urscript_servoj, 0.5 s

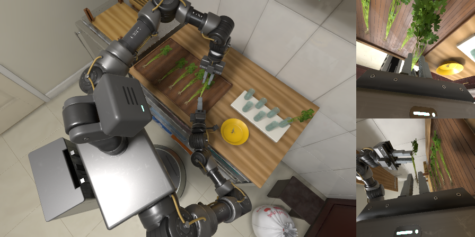R joints 42 18 -96 115 35 -27 -59, 440 125 116, 56 83 0, 0 0 -100, 15. L joints 106 26 -116 86 -69 37 7, 528 197 131, -29 -21 -93, 59 -81 0, 18. Torso joints 741. Base. Camera 138 -173 919, 18 31 -93, 87 -50 0
servoj([0.7411, 0.3160, -1.6761, 2.0142, 0.6064, -0.4764, -1.0365]) # right
rq_move(221) # right
servoj([1.8521, 0.4476, -2.0293, 1.5005, -1.2080, 0.6416, 0.1195]) # left
rq_move(214) # left
set_torso([0.741])
set_base([0.000, 0.000, 0.0000])

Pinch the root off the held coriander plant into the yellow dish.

servoj([0.7507, 0.2930, -1.6679, 1.9807, 0.5906, -0.4756, -1.0146]) # right
servoj([1.8515, 0.4474, -2.0303, 1.4984, -1.2079, 0.6422, 0.1174]) # left
rq_move(217) # left
set_base([0.000, 0.000, -0.0004])
